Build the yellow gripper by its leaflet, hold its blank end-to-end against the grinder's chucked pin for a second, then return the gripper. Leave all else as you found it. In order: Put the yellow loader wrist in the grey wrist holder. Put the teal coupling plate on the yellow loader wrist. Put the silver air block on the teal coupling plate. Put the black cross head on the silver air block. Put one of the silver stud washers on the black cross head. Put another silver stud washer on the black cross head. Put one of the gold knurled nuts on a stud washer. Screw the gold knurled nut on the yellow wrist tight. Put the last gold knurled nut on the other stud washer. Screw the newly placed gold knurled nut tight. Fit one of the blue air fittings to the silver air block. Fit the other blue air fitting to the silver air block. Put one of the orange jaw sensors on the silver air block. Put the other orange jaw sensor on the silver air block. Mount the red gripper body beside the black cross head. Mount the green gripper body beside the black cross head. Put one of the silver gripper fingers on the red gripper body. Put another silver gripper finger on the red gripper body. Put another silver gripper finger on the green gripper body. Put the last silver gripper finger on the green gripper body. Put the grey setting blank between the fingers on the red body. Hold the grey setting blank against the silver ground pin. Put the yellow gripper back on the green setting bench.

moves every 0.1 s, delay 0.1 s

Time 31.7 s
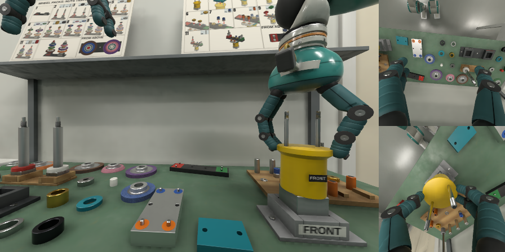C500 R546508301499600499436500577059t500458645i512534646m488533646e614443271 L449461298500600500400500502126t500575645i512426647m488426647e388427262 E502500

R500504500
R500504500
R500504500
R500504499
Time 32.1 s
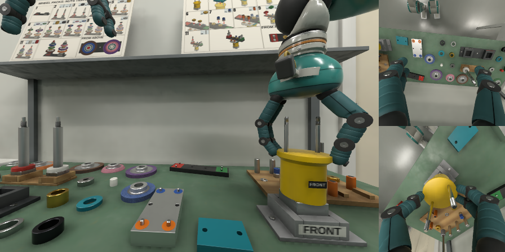C500 R546511301499600500436500577059t500458645i512534646m488533646e614444271 L449461298500600500400500502126t500575645i512426647m488426647e388427262 E502500

R500504499
R500504500
R500503500
R500502500
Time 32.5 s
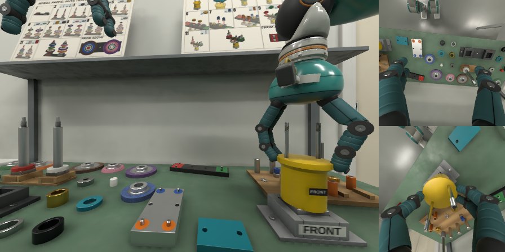C500 R546513301499600499436500577059t500458645i512534646m488533646e614445271 L449461298500600500400500502126t500575645i512426647m488426647e388427262 E502500

R500501500
R500501500
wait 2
R500502500t500512499i500491499m500491499
Rt500499500i500499500m500499500
Rt500498500i500501500m500501500
Rt500498500i500503500m500503500
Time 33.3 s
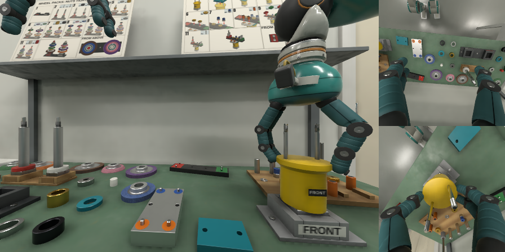C500 R546513301499600499436500577061t500456645i512535646m488534647e614445272 L449461298500600500400500502126t500575645i512426647m488426647e388427262 E502500

Rt500497500i500504500m500504500
R500499499t500496500i500508500m500509500
R500493500t500497500
R500486500t500501500m500505500
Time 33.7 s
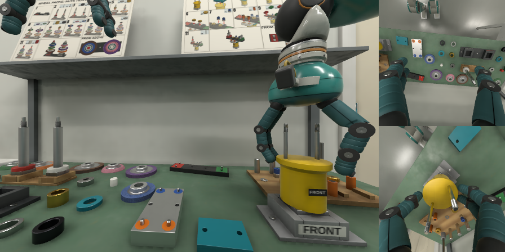C500 R546513301499600499436500577071t500452645i512540647m488540647e614446272 L449461298500600500400500502126t500575645i512426647m488426647e388427262 E502500

R500479500t500504500
R499475500e500488494
R496479499500503500500
R492487497500506500500
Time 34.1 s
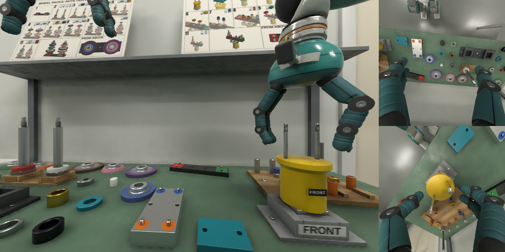C500 R545504301499600500436499577071t500455645i512543646m488543647e614442270 L449461298500600500400500502126t500575645i512426647m488426647e388427262 E502500

R484498495500510500500
R476507494500514500500
R467520492500520500500
R460530491500525500500
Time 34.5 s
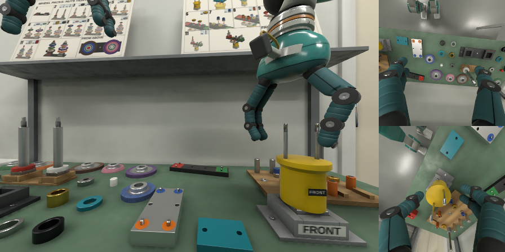C500 R537505298499600500451499587071t500455645i512543646m488543647e609440273 L449461298500600500400500502126t500575645i512426647m488426647e388427262 E502500

R458539491500528500500e462504530
R460542491500529500500e458504528
R465540492500527500500
R471535494500523501500
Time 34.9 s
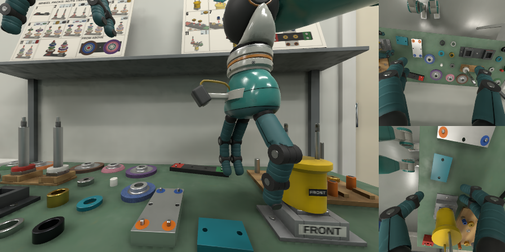C500 R520521294500600500490500599071t500455645i512543646m488543647e593441286 L449461298500600500400500502126t500575645i512426647m488426647e388427262 E502500

R480525496500516501500
R488515498500510501500
R495506499500505501500
R499502499
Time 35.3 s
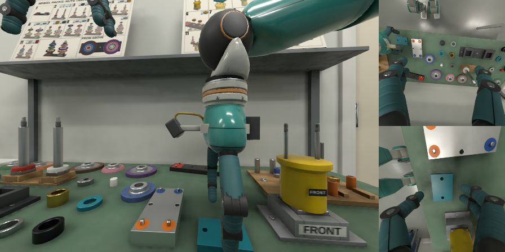C500 R512531293500600500511500599071t500455645i512543646m488543647e582445292 L449461298500600500400500502126t500575645i512426647m488426647e388427262 E502500

R500500500
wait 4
Rt500501500i500499500m500499500
R500501500t500507500i500495500m500495500
R500502501500500499500t500504500i500497500m500497500
R500503501t500506500i500495500m500495500
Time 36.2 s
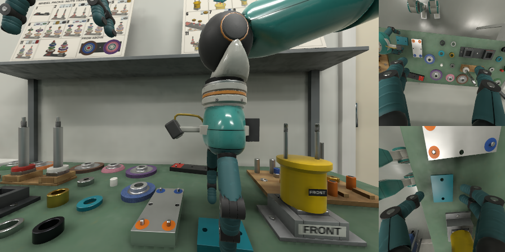C500 R512531293499600500512500599068t500457645i512542646m488542647e582446292 L449461298500600500400500502126t500575645i512426647m488426647e388427262 E502500

R500503501t500514498i500488499m500489499
R501505501t500504500i500497500m500497500
R501505501t500497500i500501500m500501500
R500505500
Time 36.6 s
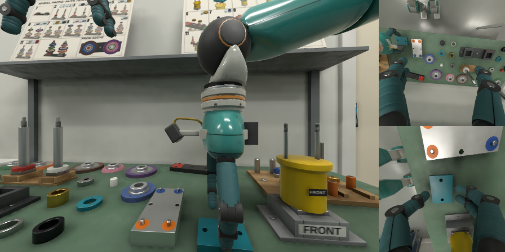C500 R512532293500600500512500599048t500468644i512533646m488534646e581447293 L449461298500600500400500502126t500575645i512426647m488426647e388427262 E502500

R499505500m500503500
R500506500
R500506500
R500505500
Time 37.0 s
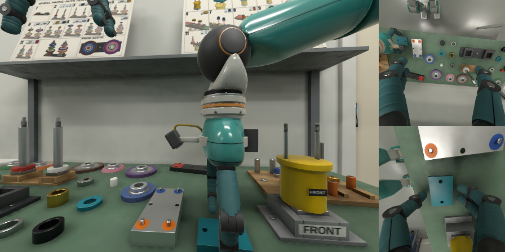C500 R512535294500600500512500599059t500461645i512537646m488538647e581448293 L449461298500600500400500502126t500575645i512426647m488426647e388427262 E502500

R500505500
R500505500
R500500500
hold
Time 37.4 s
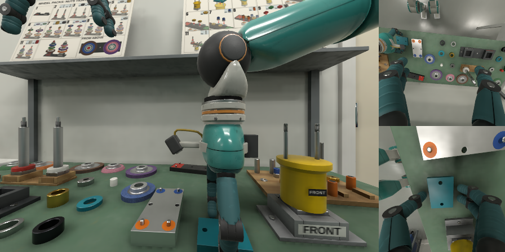C500 R512536294500600501512499599059t500461645i512537646m488537646e581449294 L449461298500600500400500502126t500575645i512426647m488426647e388427262 E502500

hold
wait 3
Rt500502500i500498500m500498500
Rt500505500i500495500m500495500
hold
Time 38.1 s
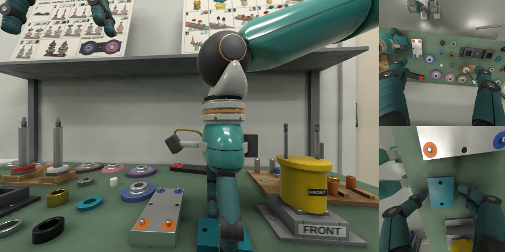C500 R512536294500600500512500599059t500461645i512538646m488538646e581449294 L449461298500600500400500502126t500575645i512426647m488426647e388427262 E502500

Rt500505500i500495500m500495500
Rt500504500i500495500m500495500
Rt500504500i500495500m500495500
Rt500504500i500495500m500495500
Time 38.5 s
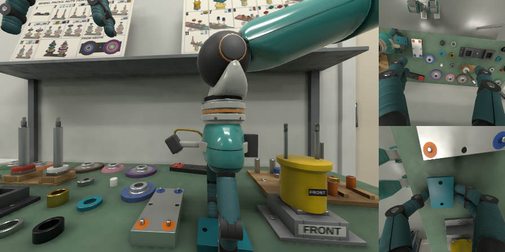C500 R512536294500600500512500599048t500467645i512532646m488533646e581449294 L449461298500600500400500502126t500575645i512426647m488426647e388427262 E502500

Rt500499500i500501500m500495500
Rt500501500i500499500m500499500
Rt500507499i500495499m500496499
Rt500513497i500491498m500492498
Rt500514497i500490498m500491498
R500500500t500514497i500489498m500490498
R500495500
R500489500
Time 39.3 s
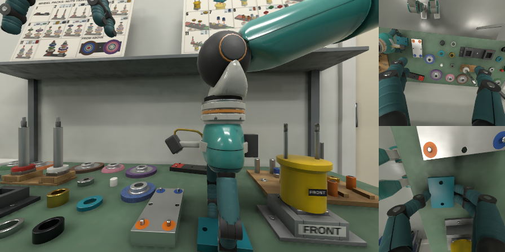C500 R512536294500600500512500599043t500470645i512530646m488530646e581449294 L449461298500600500400500502126t500575645i512426647m488426647e388427262 E502500

R502479502
R504471504
R508460508
R512451512
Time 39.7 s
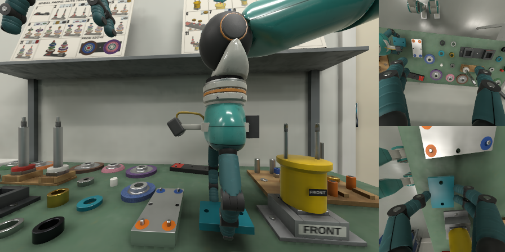C500 R513528294500600500512500599043t500470645i512530646m488530646e583445292 L449461298500600500400500502126t500575645i512426647m488426647e388427262 E502500

R517446517500499500500e518477481
R521447520500498499500
R524451520
R527458519500499500500
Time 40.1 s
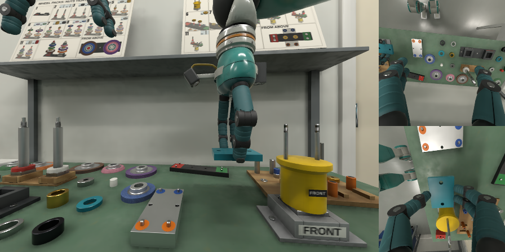C500 R520506301500600501510499599043t500470645i512530646m488530646e591436284 L449461298500600500400500502126t500575645i512426647m488426647e388427262 E502500

R529468515500499500500
R530480510
R533492506500499499500
R535500504e524504483
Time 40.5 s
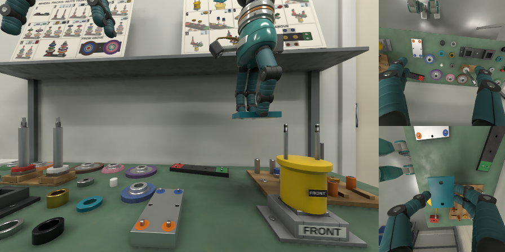C500 R532492308500600500509500600043t500470645i512530646m488530646e600435277 L449461298500600500400500502126t500575645i512426647m488426647e388427262 E502500

R530504502
R521504501500499500500
R510503500
R503501500500500499500
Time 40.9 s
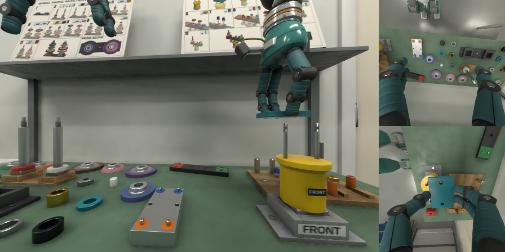C500 R545493309500600500507500600043t500470645i512530646m488530646e609437271 L449461298500600500400500502126t500575645i512426647m488426647e388427262 E502500

hold
hold
hold
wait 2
R500500498
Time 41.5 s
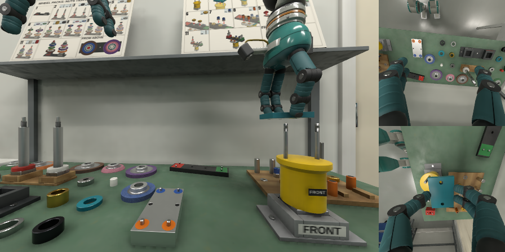C500 R545493309501600500508500600043t500470645i512530646m488530646e609437271 L449461298500600500400500502126t500575645i512426647m488426647e388427262 E502500

R500501495
R500501490500500501500
R501501486
R501501485500500501500
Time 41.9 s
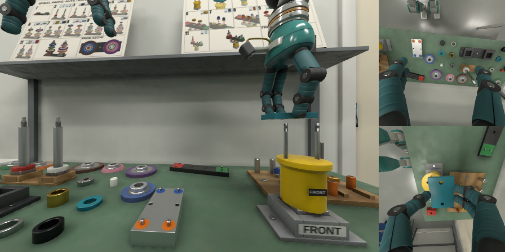C500 R546493306500600500508500600043t500470645i512530646m488530646e611437269 L449461298500600500400500502126t500575645i512426647m488426647e388427262 E502500

R501501486
R501501489
R500501493499500501500
hold
